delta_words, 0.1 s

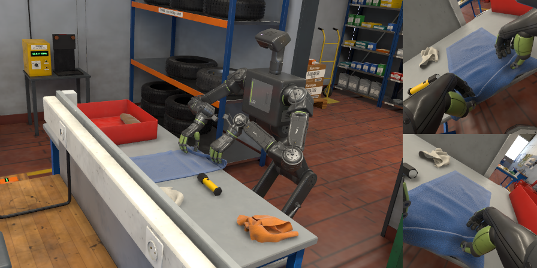R 9 795 1849, 6 98 -18, -85 -4 -52, 36, tips 15 22 125, 21 72 125, 4 72 125, -13 73 122, -28 75 110. L 135 788 1752, -2 98 20, 85 -9 52, 2, tips 15 -38 124, 21 -56 125, 4 -54 125, -12 -50 122, -28 -52 109. Base. Camera 1670, 3 36 93, 100 -8 0

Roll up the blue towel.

R down 1 tipaway 0t498500500i500500500m500500500r500500500l500500500 L left 4 up 1 near 3 tipaway 4 tipright 7 close 2t502484494i499508497m500504499r500499500l500500500 B500500500
